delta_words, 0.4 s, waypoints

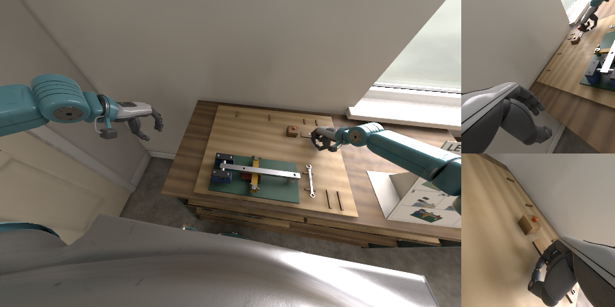R 386 574 408, 0 100 0, -22 0 97, 0, tips 17 36 106, 19 56 108, 6 45 64. L -257 388 329, 0 100 0, -49 0 -87, 33, tips 15 -23 124, 23 -70 126, 7 -71 126. Base. Camera 588, 0 85 53, 100 0 0

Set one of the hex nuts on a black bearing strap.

R left 2 up 59 tipaway 0 open 1t501506497i501494497m500500500 L right 0 close 1t500500500i500500500m500500500 B500500500
